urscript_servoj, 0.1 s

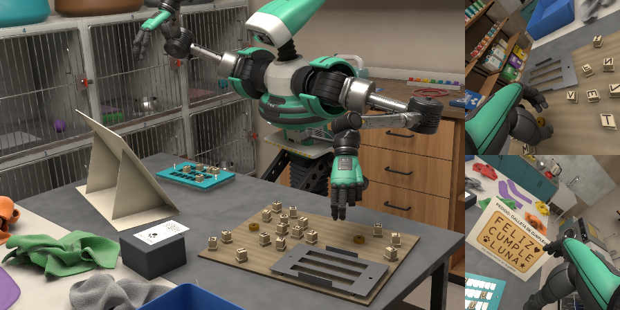R joints 127 38 -68 94 -96 107 -127, 479 -131 424, 0 0 -100, 100 0 0, 96, tips 15 -12 123, 21 106 124, 4 106 125, -13 107 122, -28 104 102. L joints 124 117 -110 118 54 -73 49, 370 572 82, 1 -1 -100, -71 -70 0, 31, tips 15 -24 124, 24 -69 125, 6 -70 125, -10 -40 66, -21 -39 60. Torso joints 223. Base. Camera 1272 1498 667, -52 -80 -32, -83 56 -6
servoj([2.2198, 0.6698, -1.1845, 1.6391, -1.6682, 1.8720, -2.2091]) # right
rq_move(0) # right
set_thumb([0.015, -0.012, 0.123]) # right
set_index([0.021, 0.106, 0.124]) # right
set_middle([0.004, 0.106, 0.125]) # right
set_ring([-0.013, 0.107, 0.122]) # right
set_little([-0.028, 0.104, 0.102]) # right
servoj([2.1718, 2.0495, -1.9167, 2.0637, 0.9472, -1.2732, 0.8590]) # left
rq_move(173) # left
set_thumb([0.015, -0.024, 0.124]) # left
set_index([0.024, -0.069, 0.125]) # left
set_middle([0.006, -0.070, 0.125]) # left
set_ring([-0.010, -0.040, 0.066]) # left
set_little([-0.021, -0.039, 0.060]) # left
set_torso([0.223])
set_base([0.000, 0.000, 0.0000])

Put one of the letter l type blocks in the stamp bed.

servoj([2.2184, 0.6709, -1.1850, 1.6415, -1.6686, 1.8714, -2.2085]) # right
servoj([2.1685, 2.1662, -1.8615, 1.9378, 1.0133, -1.1933, 0.6127]) # left
set_thumb([0.015, -0.023, 0.124]) # left
set_middle([0.006, -0.069, 0.125]) # left
set_ring([-0.010, -0.040, 0.065]) # left
set_base([0.000, 0.000, 0.0002])
